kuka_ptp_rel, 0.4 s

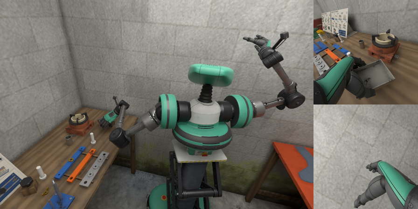R joints 2 102 101 131 -102 98 -32, 205 -265 772, 86 44 25, 45 -89 3, 96, tips 15 -12 123, 21 106 124, 4 106 125, -13 107 122, -28 104 102. L joints -13 54 19 108 12 -103 133, 353 611 92, 35 27 -90, 62 -78 0, 77, tips 15 -2 124, 21 -94 126, 4 -94 125, -13 -94 122, -29 -98 106. Torso joints 279. Base. Camera -683 343 871, 86 -10 -51, -8 -100 5

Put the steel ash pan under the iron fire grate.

R: PTP_REL {A1 0.00, A2 0.01, A3 0.00, A4 -0.10, A5 -0.03, A6 -0.02, A7 -0.08}
L: PTP_REL {A1 10.78, A2 -0.82, A3 -6.44, A4 -15.72, A5 -1.87, A6 -1.88, A7 7.44}
L: GRIP(61.8)
